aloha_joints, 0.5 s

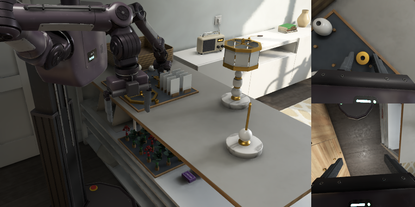R joints 159 55 -143 125 -78 33 -170, 383 -277 1121, 0 0 -100, 69 72 0, 110. L joints 27 86 -96 54 -19 0 -8, 167 832 764, -2 50 -87, 100 4 0, 48. Torso joints 766. Base. Camera 710 -1023 1594, -27 83 -48, 95 31 -1
[0.468, 1.501, -1.681, 0.948, -0.328, 0.003, -0.146, 0.44, 2.766, 0.955, -2.488, 2.180, -1.369, 0.571, -2.964, 1.00, 0.766, 0.000, 0.000, 0.000]

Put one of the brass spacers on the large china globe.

[0.472, 1.505, -1.678, 0.953, -0.336, 0.001, -0.150, 0.01, 2.767, 0.956, -2.489, 2.180, -1.370, 0.571, -2.964, 1.00, 0.766, 0.000, 0.000, 0.000]
